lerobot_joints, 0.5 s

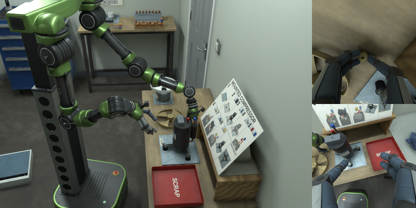R joints 17 -5 133 54 -97 74, 519 -222 1101, 71 7 -71, 9 -100 0, 75, tips 0 -47 145, 12 46 147, -12 46 147. L joints -5 37 39 35 -55 116, 699 112 837, -2 2 -100, 58 -82 -3, 14, tips 0 15 143, 12 -16 146, -12 -15 145. Torso joints 711. Base. Camera 726 -1292 2017, -14 80 -59, 98 18 1
{"right_j1.pos": 16.9, "right_j2.pos": -4.9, "right_j3.pos": 133.3, "right_j4.pos": 53.9, "right_j5.pos": -97.4, "right_j6.pos": 73.8, "right_grip.pos": 60, "right_thumb_x.pos": 0.0, "right_thumb_y.pos": -46.6, "right_thumb_z.pos": 145.3, "right_index_x.pos": 11.5, "right_index_y.pos": 45.7, "right_index_z.pos": 146.7, "right_middle_x.pos": -11.5, "right_middle_y.pos": 45.8, "right_middle_z.pos": 146.5, "left_j1.pos": -5.4, "left_j2.pos": 37.5, "left_j3.pos": 39.3, "left_j4.pos": 35.3, "left_j5.pos": -55.1, "left_j6.pos": 115.8, "left_grip.pos": 11, "left_thumb_x.pos": 0.0, "left_thumb_y.pos": 15.0, "left_thumb_z.pos": 143.0, "left_index_x.pos": 11.5, "left_index_y.pos": -16.4, "left_index_z.pos": 145.7, "left_middle_x.pos": -11.5, "left_middle_y.pos": -15.0, "left_middle_z.pos": 145.5, "t1.pos": 711.0, "forward.pos": 0.0, "left.pos": 0.0, "turn_left.pos": 0.0}

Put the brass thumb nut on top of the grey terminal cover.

{"right_j1.pos": 17.0, "right_j2.pos": -5.0, "right_j3.pos": 133.4, "right_j4.pos": 54.0, "right_j5.pos": -97.4, "right_j6.pos": 73.8, "right_grip.pos": 60, "right_thumb_x.pos": 0.0, "right_thumb_y.pos": -46.1, "right_thumb_z.pos": 145.3, "right_index_x.pos": 11.5, "right_index_y.pos": 45.5, "right_index_z.pos": 146.6, "right_middle_x.pos": -11.5, "right_middle_y.pos": 45.6, "right_middle_z.pos": 146.5, "left_j1.pos": -7.2, "left_j2.pos": 27.8, "left_j3.pos": 65.9, "left_j4.pos": 29.4, "left_j5.pos": -67.6, "left_j6.pos": 128.8, "left_grip.pos": 0, "left_thumb_x.pos": 0.0, "left_thumb_y.pos": 5.0, "left_thumb_z.pos": 139.1, "left_index_x.pos": 11.5, "left_index_y.pos": -6.3, "left_index_z.pos": 142.3, "left_middle_x.pos": -11.5, "left_middle_y.pos": -6.9, "left_middle_z.pos": 142.6, "t1.pos": 711.0, "forward.pos": -0.2, "left.pos": -0.2, "turn_left.pos": 0.0}
